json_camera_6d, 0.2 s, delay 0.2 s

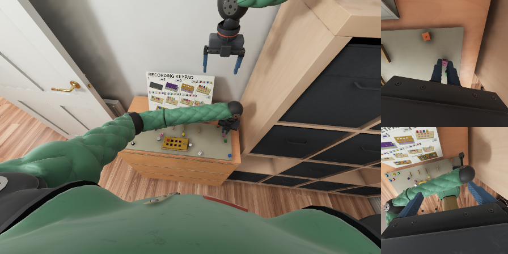R 118 -228 556, 0 54 84, 100 8 -6, 110. L 215 27 870, 0 54 84, 93 32 -21, 13. Camera 804, 0 -54 -84
{"right": {"position": [0.118, -0.228, 0.556], "rotation": [0.099, -0.835, 0.542, 0.995, 0.082, -0.055], "gripper": 0.110}, "left": {"position": [0.215, 0.027, 0.870], "rotation": [0.379, -0.778, 0.500, 0.925, 0.319, -0.205], "gripper": 0.013}}

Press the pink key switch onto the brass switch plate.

{"right": {"position": [0.118, -0.228, 0.556], "rotation": [0.099, -0.835, 0.541, 0.995, 0.081, -0.056], "gripper": 0.110}, "left": {"position": [0.214, 0.040, 0.878], "rotation": [0.396, -0.772, 0.498, 0.918, 0.333, -0.214], "gripper": 0.013}}
